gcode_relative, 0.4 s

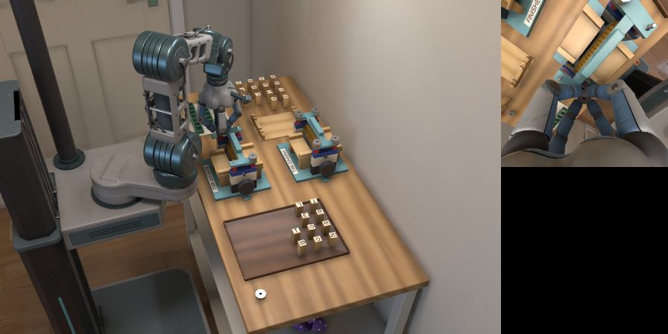R 376 113 142, 0 0 -100, -99 12 0, 19, tips 0 -19 156, 19 0 156, 0 19 156, -19 0 156. Base. Camera 52 -1112 1141, 24 70 -68, 95 -32 0

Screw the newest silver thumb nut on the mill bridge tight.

G91 G1 X0.1 Y0.0 Z0.3 A-0.2 B-0.1 C-47.8 S4.4
M100 (index) -1.1 0.0 -0.6
M100 (middle) 0.0 -1.1 -1.0
